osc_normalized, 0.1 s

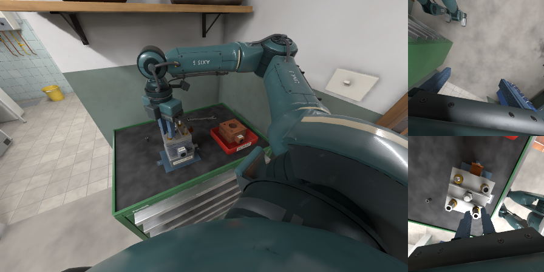R 413 -226 170, 0 0 -100, -98 -20 0, 22. L 351 416 275, 0 0 -100, 0 100 0, 110. Base. Head -46 42. Camera 88 -60 462, 52 -53 -67, -72 -70 0

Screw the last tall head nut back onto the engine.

[0.018, 0.000, 0.056, 0.000, 0.000, 0.056, 0.60, 0.000, 0.000, 0.000, 0.000, 0.000, 0.000, -1.00, 0.000, 0.000, 0.000, 0.000, 0.000]
